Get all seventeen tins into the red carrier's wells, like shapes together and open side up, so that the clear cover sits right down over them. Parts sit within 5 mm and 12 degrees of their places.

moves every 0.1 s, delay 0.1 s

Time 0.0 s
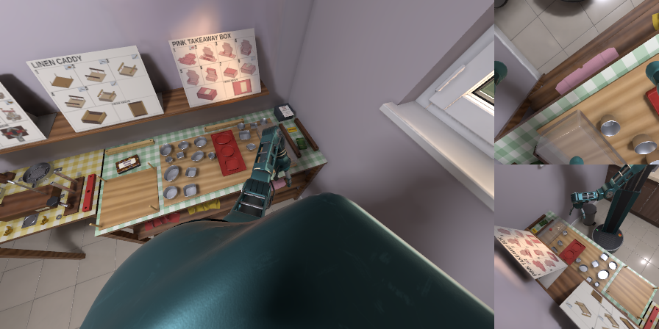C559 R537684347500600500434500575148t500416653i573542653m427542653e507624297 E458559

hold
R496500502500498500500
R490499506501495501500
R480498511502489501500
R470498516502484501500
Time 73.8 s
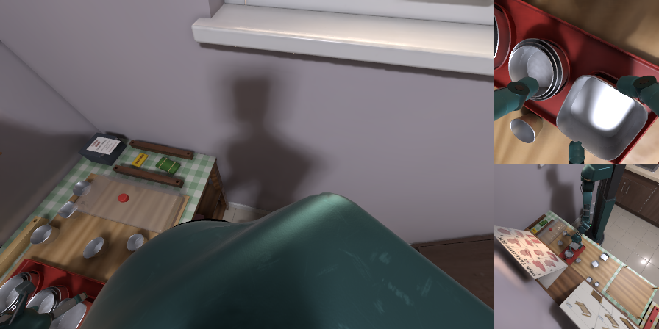C559 R377640221467594512588535469091t500448653i547527653m453527653e455638227 E458559

Ri491495499m509495499
hold
R500500501t500498500i493496499m507496499
R501506501
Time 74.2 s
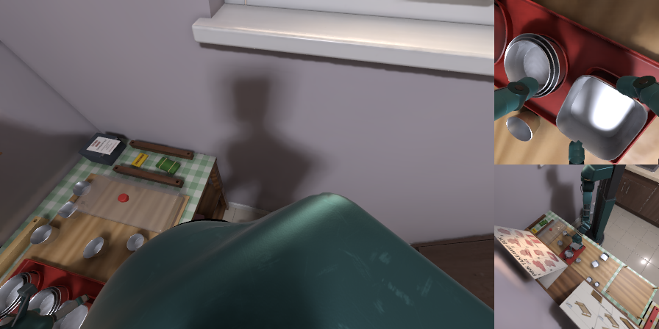C559 R377641221468594511589534469090t500448653i547527653m453527653e456638227 E458559

R502511501500499500500t500498500
R502513501
R501511500
R500508500
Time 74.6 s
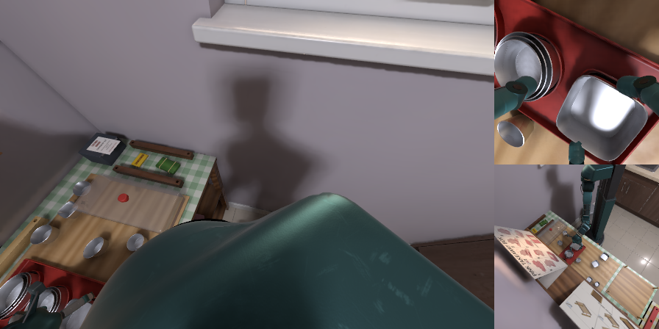C559 R377645221468594511589534470092t500446653i547527652m453527652e458639228 E458559

R499505500
Ri493496500
hold
hold
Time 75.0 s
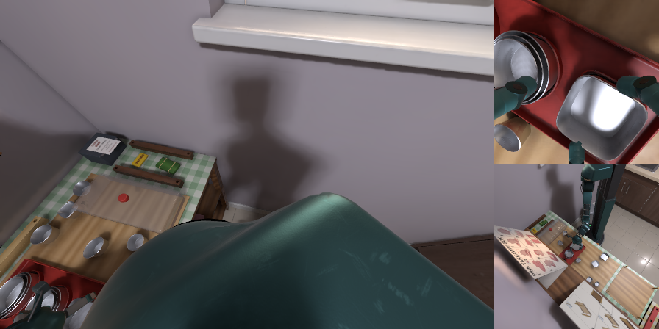C559 R377647221468594511589534470092t500446653i547527652m453527652e460640229 E458559

R500499500t500494499i498499500m501499500
R500498500t500490500i503502501m496502501
R500497500i504502501m495503501
R500496500i505503500m494503500
R501491498i505503500m495503500
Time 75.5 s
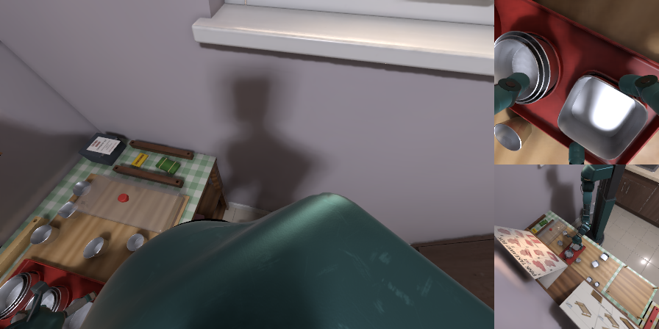C559 R377646221468594511589534470102t500437653i550529653m450529653e459640229 E458559

R501486495i504503499m496502499
R502487485
R503491474
R504496462500499500500
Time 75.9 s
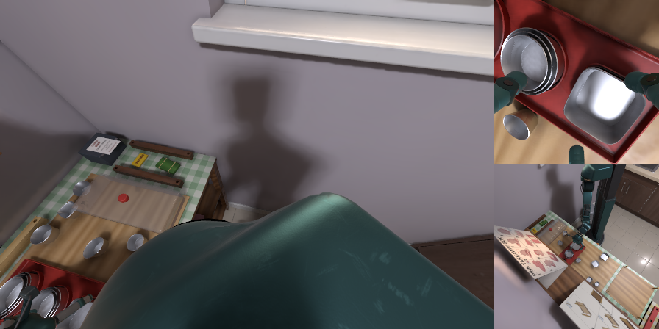C559 R378641218467594511589534470111t500436653i555532653m445532653e456638226 E458559

R505499454
R506501450500499500500
R506501449500498500500
R506501449
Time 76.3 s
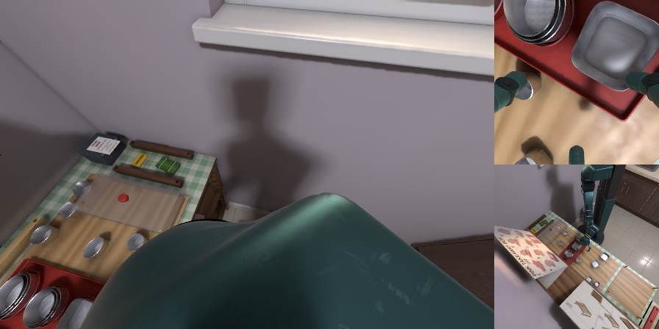C559 R379641199467594511589535471111t500436653i555532652m445532652e455635217 E458559

R506501449
R506501449499499500500
R506501449499498500500
R506501449
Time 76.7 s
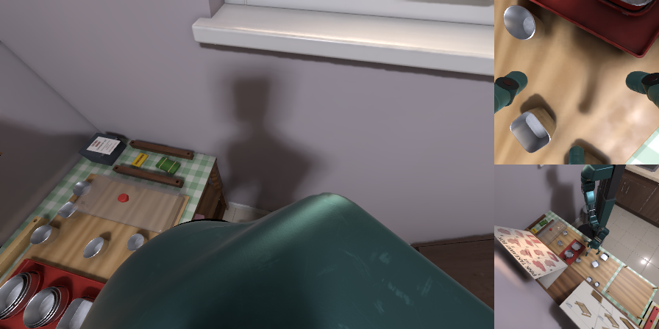C559 R382641177467594510590535472111t500436653i555532652m445532652e455630205 E458559

R506501449500499500500
R505501452
R505500458499499500500
R504500468499499500500
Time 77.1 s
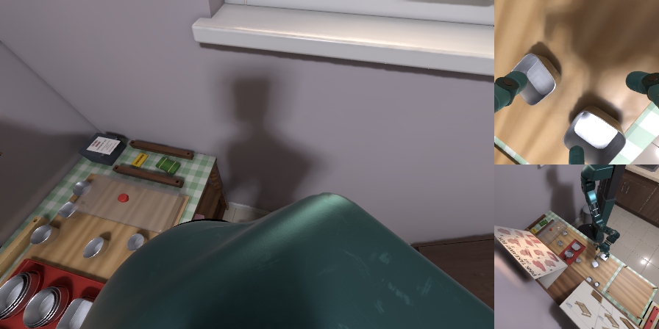C559 R384642155467594510590535474111t500436653i555532652m445532652e454621193 E458559

R502500479
R501500490
hold
R500500500
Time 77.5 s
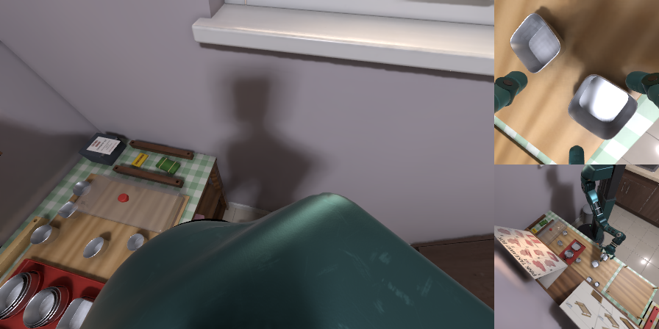C559 R385642145467594510590534474111t500436653i555532652m445532652e454615187 E458559

R500500500500499500500
hold
hold
E502500
E514500
